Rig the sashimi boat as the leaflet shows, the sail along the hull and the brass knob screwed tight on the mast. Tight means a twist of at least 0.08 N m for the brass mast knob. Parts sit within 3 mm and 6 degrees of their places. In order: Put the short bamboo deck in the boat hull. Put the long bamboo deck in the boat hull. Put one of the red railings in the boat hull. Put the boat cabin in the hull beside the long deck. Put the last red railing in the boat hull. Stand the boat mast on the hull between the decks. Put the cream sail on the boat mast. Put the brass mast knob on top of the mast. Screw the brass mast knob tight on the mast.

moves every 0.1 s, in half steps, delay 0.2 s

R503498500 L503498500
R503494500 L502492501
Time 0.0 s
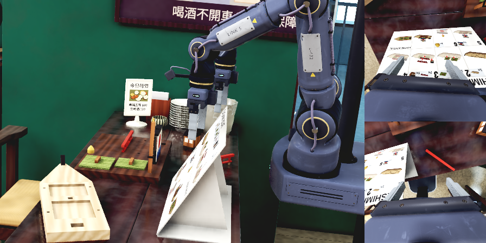C515 R541614713500600500523500597110e601514744 L520615636500600500523500597110e577514603

R502480501e500482500 L502480501e500482500
R502462501e500464500 L502462501e500464500
R501450498e500454500 L503450500e500454500
R503448500e502456501 L503448500e503456500
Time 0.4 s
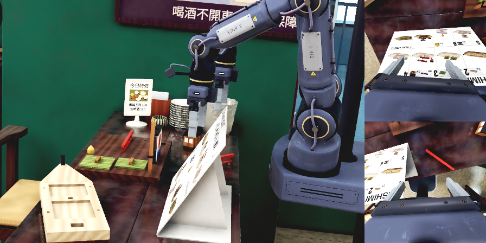C515 R541609713500600500523500597110e601510744 L520611636500600500523500597110e577511602

R503454500e502458501 L503454500e500458500
R502462501e496458499 L502462501e496458502
R503482500e491470498 L503480500e492470504
hold
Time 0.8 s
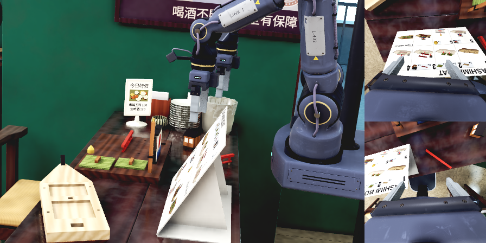C515 R541600713500600500523500597110e601501744 L520601636500600500523500597110e578502602

hold
hold
hold
hold
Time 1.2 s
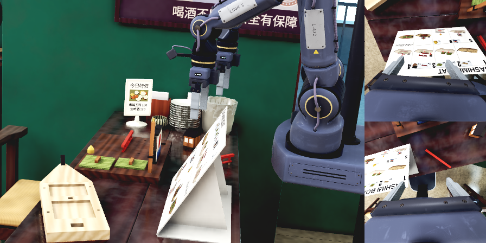C515 R541600713500600500523500597110e601500744 L520600636500600500524500597110e577500603

B500500497
B500501489
R502498501 B499501479
B499502470
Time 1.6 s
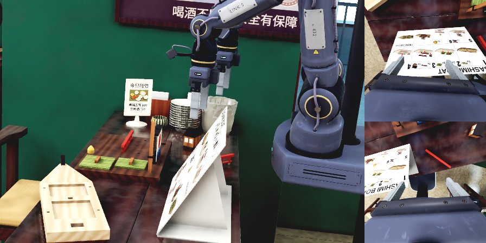C515 R542599714500600500524500597110e601500744 L519600637500600500525500597110e576500603

B498503461
B498503452
B498503445
B498504437
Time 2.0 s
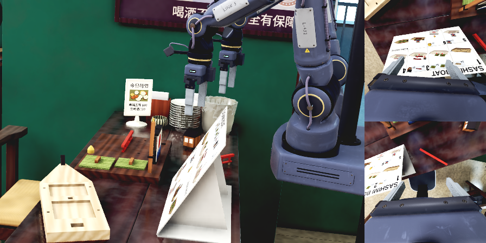C515 R546599720500600500533500594110e607500745 L517600646500600500533500594110e572500606

L502500501 B497505430
B497505426
B497505421
B497506418
